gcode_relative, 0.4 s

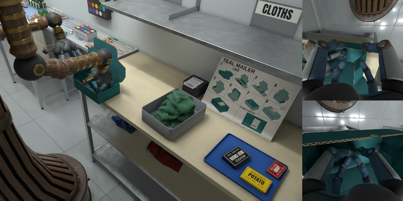R 483 -70 886, 4 37 -93, 69 66 30, 19, tips 0 -19 178, 20 0 179, 0 20 179, -20 0 179. L 393 41 1006, 0 -35 -94, -71 66 -25, 76, tips 0 47 179, 47 0 179, 0 -48 179, -48 0 179. Base. Camera -185 -1101 1733, 59 53 -61, 69 -72 4

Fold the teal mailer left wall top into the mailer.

T1 G91 G1 X0.0 Y0.0 Z0.0 A0.0 B0.0 C0.0 S32.1
T2 G91 G1 X0.4 Y-30.4 Z-16.1 A-5.9 B0.0 C0.3 S75.7
T2 M100 (ring) 1.0 -0.3 -0.7
